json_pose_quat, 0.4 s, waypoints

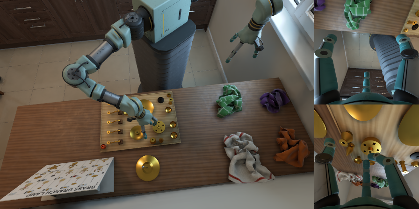R 398 -426 116, 31 18 -93, -41 91 4, 57, tips 0 -86 145, 10 6 147, -11 5 147. L 471 113 397, 0 0 -100, 0 -100 0, 142, tips 0 82 147, 71 -41 147, -71 -41 147. Base. Camera 623 -553 1010, -31 25 -92, 66 75 -2
{"right": {"position": [0.398, -0.426, 0.116], "rotation": [0.173, -0.201, 0.963, 0.057], "gripper": 0.057, "thumb": [0.000, -0.086, 0.145], "index": [0.010, 0.006, 0.147], "middle": [-0.011, 0.005, 0.147]}, "left": {"position": [0.471, 0.113, 0.397], "rotation": [0.001, -1.000, -0.001, 0.001], "gripper": 0.142, "thumb": [0.000, 0.082, 0.147], "index": [0.071, -0.041, 0.147], "middle": [-0.071, -0.041, 0.147]}, "base": [0.000, 0.000, 0.000]}

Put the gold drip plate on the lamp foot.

{"right": {"position": [0.295, -0.394, 0.121], "rotation": [0.203, -0.419, 0.876, 0.129], "thumb": [0.000, -0.086, 0.146], "middle": [-0.011, 0.005, 0.146]}, "left": {"rotation": [0.000, -1.000, -0.001, 0.000]}}
